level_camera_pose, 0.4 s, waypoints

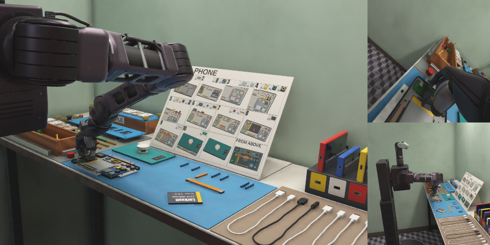R -276 381 1064, 0 100 0, -75 0 67, 0, tips 15 31 90, 15 48 91, 5 37 54, -9 35 48, -18 35 44. Base. Camera 387, 1 24 97, 100 -3 0
R431595516500600500425500567000t500500500i500500500m500500500r500500500l500500500 B500500500

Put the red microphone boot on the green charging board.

R431596516500600500425500567004t500497500i500503500
